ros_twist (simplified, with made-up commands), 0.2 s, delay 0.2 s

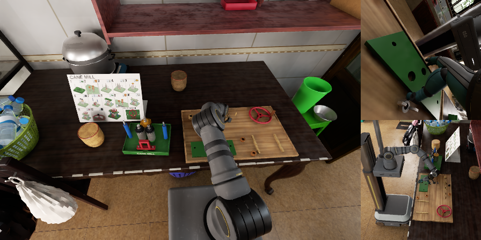R 426 -61 761, -1 21 -98, -100 1 1, 81, tips 13 -1 102, 20 111 92, 4 112 99. Base. Camera 15 154 1543, 61 -4 -79, -7 -100 0

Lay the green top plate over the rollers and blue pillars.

twist: {linear: {x: 0.000, y: 0.000, z: -0.003}, angular: {x: 0.00, y: 0.00, z: 0.00}}
gripper: {position: 0.080}
thumb: {thumb_x: 0.000, thumb_y: 0.000, thumb_z: 0.000}
index: {index_x: 0.000, index_y: 0.000, index_z: 0.000}
middle: {middle_x: 0.000, middle_y: 0.000, middle_z: 0.000}
cmd_vel: {linear: {x: 0.000, y: 0.000}, angular: {z: 0.00}}
